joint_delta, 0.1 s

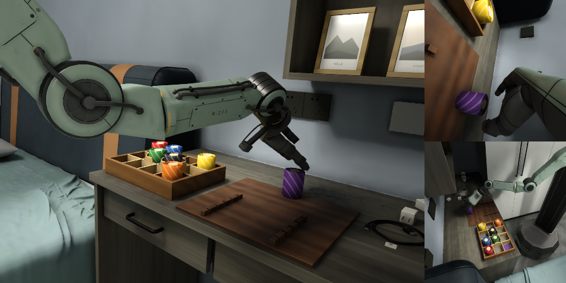R joints 40 34 64 30 -48 -96, 727 -458 108, 37 -63 -68, 87 50 0, 43, tips 20 13 149, 19 100 150, 8 52 90, -13 48 79. Torso joints 626. Camera -85 -465 311, 94 27 -21, 29 -96 6

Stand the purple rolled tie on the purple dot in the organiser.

R498503482499510494501t500500500i500500500m500500500r500500500
